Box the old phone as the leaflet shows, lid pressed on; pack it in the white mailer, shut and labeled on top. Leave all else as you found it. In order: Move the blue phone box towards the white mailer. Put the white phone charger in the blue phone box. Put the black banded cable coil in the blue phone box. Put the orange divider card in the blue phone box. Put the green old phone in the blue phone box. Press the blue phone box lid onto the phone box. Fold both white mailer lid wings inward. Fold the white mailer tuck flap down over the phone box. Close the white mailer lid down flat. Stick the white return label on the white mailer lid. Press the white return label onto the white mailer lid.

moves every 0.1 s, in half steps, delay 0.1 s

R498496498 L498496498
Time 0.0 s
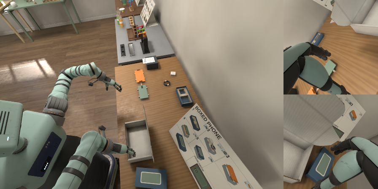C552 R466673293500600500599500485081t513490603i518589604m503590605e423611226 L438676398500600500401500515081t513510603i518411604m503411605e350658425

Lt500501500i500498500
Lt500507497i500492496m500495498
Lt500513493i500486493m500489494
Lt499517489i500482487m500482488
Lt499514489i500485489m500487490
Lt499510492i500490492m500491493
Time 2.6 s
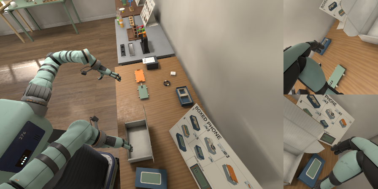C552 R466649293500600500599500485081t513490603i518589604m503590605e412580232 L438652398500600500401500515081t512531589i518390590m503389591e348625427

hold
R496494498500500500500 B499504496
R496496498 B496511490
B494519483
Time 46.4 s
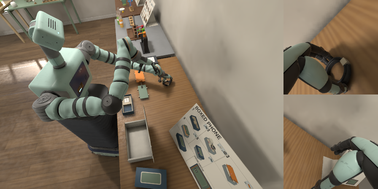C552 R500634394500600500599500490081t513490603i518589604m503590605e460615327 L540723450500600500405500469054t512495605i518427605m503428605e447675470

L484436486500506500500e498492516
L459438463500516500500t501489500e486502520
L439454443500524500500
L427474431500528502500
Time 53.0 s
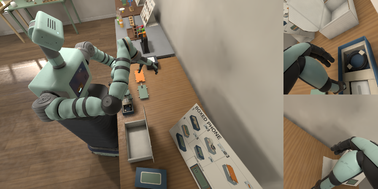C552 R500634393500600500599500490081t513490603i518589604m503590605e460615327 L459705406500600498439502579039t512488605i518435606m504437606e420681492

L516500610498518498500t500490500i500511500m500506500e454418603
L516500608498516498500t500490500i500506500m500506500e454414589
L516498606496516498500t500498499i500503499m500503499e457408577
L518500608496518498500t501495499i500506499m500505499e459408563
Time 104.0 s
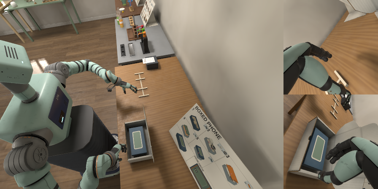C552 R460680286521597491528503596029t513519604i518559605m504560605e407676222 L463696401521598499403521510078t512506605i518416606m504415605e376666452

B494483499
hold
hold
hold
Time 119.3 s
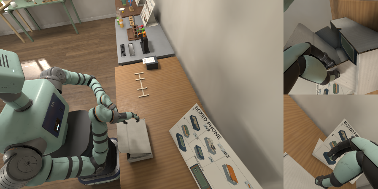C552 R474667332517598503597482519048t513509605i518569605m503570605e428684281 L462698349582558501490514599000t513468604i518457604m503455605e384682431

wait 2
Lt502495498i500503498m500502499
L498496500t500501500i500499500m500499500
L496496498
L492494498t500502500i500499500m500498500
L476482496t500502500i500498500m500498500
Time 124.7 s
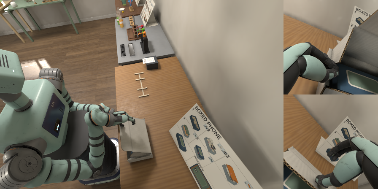C552 R466674330520598504596480519045t513513604i518569605m503570605e422689276 L460706349554537425419500442000t512465604i517458605m504456605e346699385

R482518496502500494500t500495500 Li500502500
R484522496502500494500t500493500e505500456
R486524498502500492500t500492500e507498454 Lt501496499i500499500
R490524498502500492500t500490500e505496458
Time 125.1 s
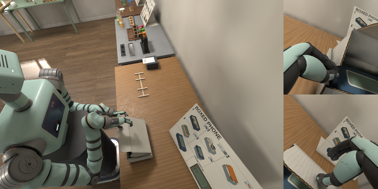C552 R463678329525597505595474518044t513513604i518569605m503570605e422689268 L460706349554537425419500442000t511467604i517461605m504456605e346699385

R494526498502500494500 Li501499500
R496526500502498494500t499489500
R498526500502498492500 Lt502495498m500502500
R500524500502500492500t499490500
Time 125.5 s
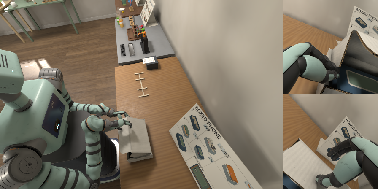C552 R462683329530595506593469519050t513507604i518569605m503570605e423688260 L460706349554537425419500442000t510467605i518462604m504456605e346699385

R504524500500500492500t499492500
R506522500500500490500
R506518502504500484500t499498500
R506514502506500478500
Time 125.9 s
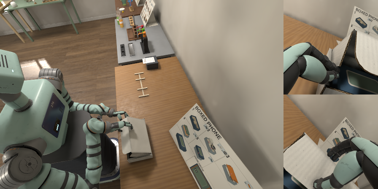C552 R464687330537593507591462518055t512502604i518569605m503570605e424687254 L460706349554537425419500442000t511467604i518462604m504456605e346699385

R510514502504500488500t500502501e516484478 Li501496500
R516514502500500504500t501503501 Lt501496498
R522516504496500516500t501504501
R522516506494500520500t501505500 Lt501496499
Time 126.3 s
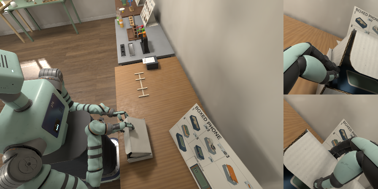C552 R467691330535594507592465518053t512504605i518570605m503570605e427685253 L460706349554537425419500442000t511467604i518461604m504456605e346699385

R520514506494500522500t501503500i500497500m500499500
R518512504496500520500t501506500i500495500m500498500
R512506502498500512500m500497500
hold
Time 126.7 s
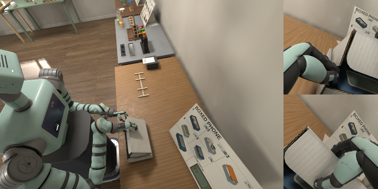C552 R469693331524597505595476519052t512504605i518569605m503569605e427685256 L460706349554537425419500442000t510467604i518461604m504456605e346699385

hold
Rm500499500 L488496512
L478488524
L475478532
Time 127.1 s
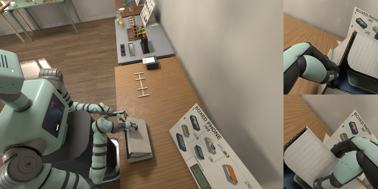C552 R469693331524597505595476519052t513504605i518568605m503569605e428685256 L457705352554538425419500442000t511466604i518460605m504457605e344699387

R502502500 L473464535
R498506500500500496500 L477448530e487492542
R494512498502500492500 L480438524e495494544
R492516498504500490500 L486448518e499496528
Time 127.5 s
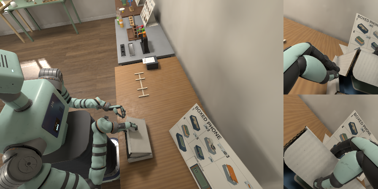C552 R468694330528596506594471519052t513504605i518568605m503569605e427685254 L452694359554538425419500442000t511466604i518460605m504457605e341697395

R492520498504500486500 L490462512e498498514
R492522496502500484500 L494478506
R492522496502500486500
R494522498504500486500
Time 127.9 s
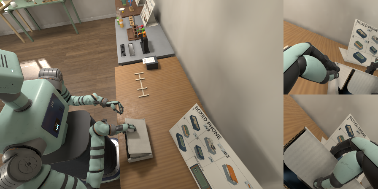C552 R467698330538592507590461518052t513504605i518568605m503569605e425685250 L451690360554538425419500442000t511466604i518460605m504457605e340697397

R494522498504500486500e500498486
R496520498502500488500e500498490
R498514498502500492500e498498494
R500508500502500496500
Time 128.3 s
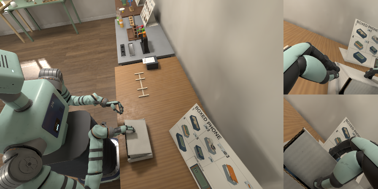C552 R465701330547588510586452517052t513504605i518568605m503569605e425684247 L451690360554537425419500442000t511466604i518460605m504457605e340697397

hold
R502502500
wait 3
Rt499507500
L502498500
hold
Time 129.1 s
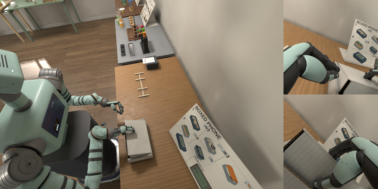C552 R465702330548587510586451517052t513504605i518568605m503569605e425684247 L451690360554537425419500442000t511466604i518460605m504457605e341697397

hold
hold
R500502500498500506500t500503500i500498500 Li500499500
R496502498496500514500t501500500i500499500m500499500
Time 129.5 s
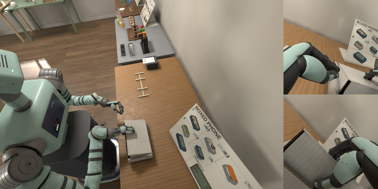C552 R465702330545589509587454518053t512504605i518568605m503569605e424685247 L451690360554537425419500442000t511466604i518460605m504457605e341697397

R494502498494500520500t500499500i500501500m500501500 Lt502496499
R494504498494500524500t500499500i500502500m500501500
R490504498495500528500t500498500i500502500m500502500
R490504498493502530500t500497500i500503500m500503500e494510518 Lt501496499
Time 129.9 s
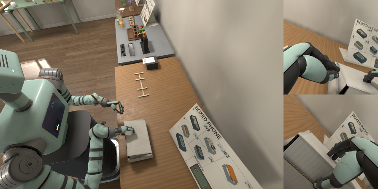C552 R463703329530595506593469519057t513502605i518571605m503572605e423686250 L452690360554538425419500442000t511466604i518460605m504457605e341697397

R492504498493500530500t500497500i500504500m500503500e496508522
R494506498493500532500t500499500m500502500e496508522
R496508498495500532500t500501500i500502500m500501500
R498508500495500530500
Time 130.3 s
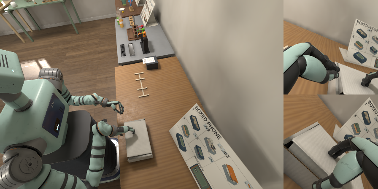C552 R462705329507600502598493520064t513500604i518575605m503577605e422688255 L452690360554537425419500442000t511466604i518460605m504457605e341697397

R500508500494500526500i500499500
R500506500494500522500m500497500
R498504500496500514500
R498502498498502508500m500496500
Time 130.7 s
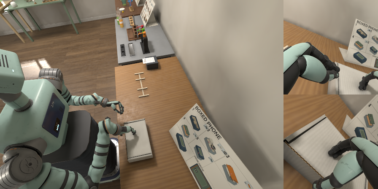C552 R461706329491600498598510520062t513501604i518575605m503576605e422689259 L452690360554537425419500442000t511466604i518460605m504457605e341697397

hold
R500498498 Li500498500
R500480498
R500458498i499498500m500501500
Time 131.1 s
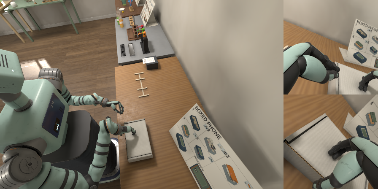C552 R461705329489599498598511519061t513501604i518575605m503574605e422689261 L452691360554538425419500442000t511466604i518460605m504457605e341697397

R498438500i500503500m500504500e503500536
R496430500e513494538
R498440500e521488528
R500458500e520486516
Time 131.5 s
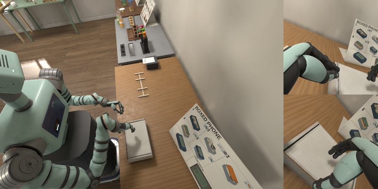C552 R461692329489599498598511519064t513501604i518577605m503577605e424688268 L451690360554537425419500442000t511466604i518460605m504457605e341697397

R500476500e514490508
hold
hold
hold
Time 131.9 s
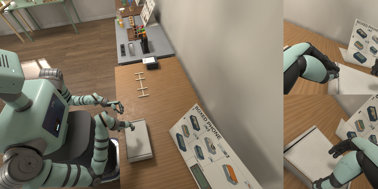C552 R461689329489599498598511519064t513501604i518577605m503578605e426687269 L452690360554537425419500442000t511466604i518460605m504457605e341697397

hold
L491500528508498498500t501497499i501498500
L483502558516494498500t501501500i501494501m500497500
L477502580522492496500t501508500i502487502m500491500
L476502594526492496500t501513500i501487500m500487500
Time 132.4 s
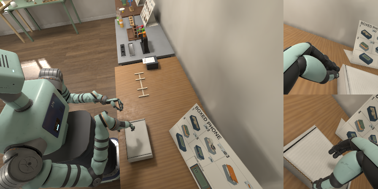C552 R461689329489599498598511519064t513501604i518577605m503578605e426687268 L449691371557544431421508439000t511468604i519457606m504454605e336694404

L474502599526492496500i500484501m500489500
L474504601528492495500i499487500
L476504600528490495500i499493499
L476504598528490495500t501501500
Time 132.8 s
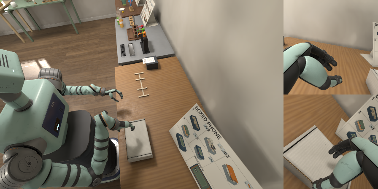C552 R461689329489599498598511519064t513501604i518577605m503578605e426687268 L444693394563555445425523438023t512479604i518442607m504444605e327685417

L474504599528490495500i500501499e463454539
L474504601528490495500
L474504599528490495500t501499500i500501500
L474506599528490493500
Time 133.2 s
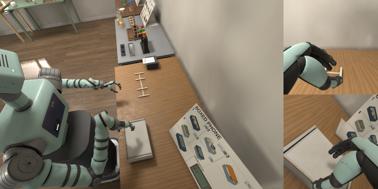C552 R461689329489599498598511519064t513501604i518577605m503578605e426687268 L439695417568562461430538440023t512479604i518443605m504443605e320675425

L476504598528490493500
L476504598528490495500
L474506599528490495500
L474504599528490495500
